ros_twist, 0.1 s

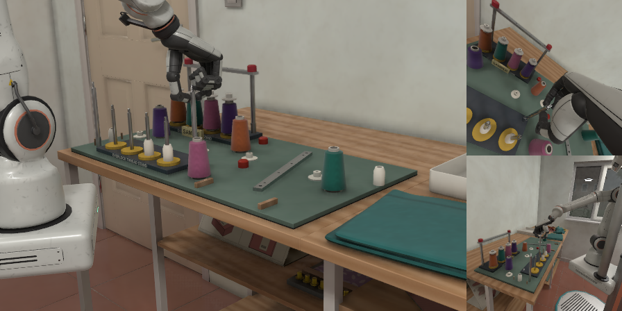R 424 317 168, 0 -2 -100, 86 50 -1, 4, tips 24 48 155, 25 85 156, 9 62 105, -14 57 94, -30 56 85. Base. Camera 281 -1173 466, 15 95 -28, 99 -17 -3

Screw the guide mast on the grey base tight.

twist: {linear: {x: 0.005, y: -0.001, z: -0.003}, angular: {x: 0.03, y: -0.01, z: 0.73}}
gripper: {position: 0.004}
thumb: {thumb_x: 0.000, thumb_y: 0.000, thumb_z: 0.000}
index: {index_x: 0.000, index_y: 0.000, index_z: 0.000}
middle: {middle_x: 0.000, middle_y: 0.000, middle_z: 0.000}
ring: {ring_x: 0.000, ring_y: 0.000, ring_z: 0.000}
little: {little_x: 0.000, little_y: 0.000, little_z: 0.000}
cmd_vel: {linear: {x: 0.000, y: 0.000}, angular: {z: 0.00}}
